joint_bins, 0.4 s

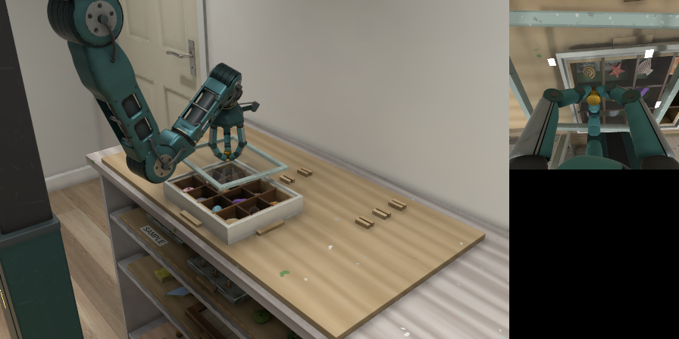R joints -8 12 116 29 -98 143, 450 103 115, 1 0 -100, -55 -83 0, 9, tips 0 -13 151, 10 6 151, -11 6 151. Torso joints 744. Base. Camera -257 -938 694, 54 71 -45, 79 -61 -1

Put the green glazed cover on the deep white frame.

177 104 157 160 97 90 9 128 128 128 128 128 128 127 128 128 128 128 128 128
